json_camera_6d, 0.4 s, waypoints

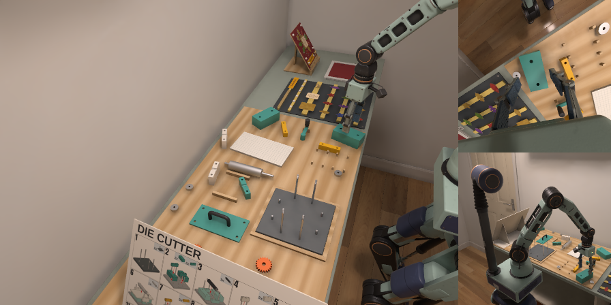R 466 -114 1230, 4 75 66, -66 52 -55, 74. Base. Camera 1657, -4 -76 -65
{"arm": {"position": [0.466, -0.114, 1.230], "rotation": [0.753, 0.414, -0.511, -0.657, 0.520, -0.546], "gripper": 0.074}, "base": [0.000, 0.000, 0.000]}

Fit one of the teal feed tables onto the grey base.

{"arm": {"position": [0.468, -0.080, 1.260], "rotation": [0.753, 0.413, -0.512, -0.657, 0.520, -0.546], "gripper": 0.074}, "base": [0.000, 0.000, 0.000]}
